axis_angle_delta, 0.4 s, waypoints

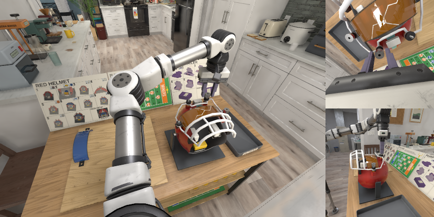R 610 -434 323, 0 0 -100, 41 91 0, 32. Base. Head -25 43. Camera 245 -36 699, 66 -31 -68, -43 -90 0

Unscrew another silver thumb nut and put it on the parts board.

position: 0.0 0.0 0.0; rotation: 0.01 0.00 -1.00 47.8; gripper: 0.0
base: 0.0 0.0 0.0
head: -0.2 0.0
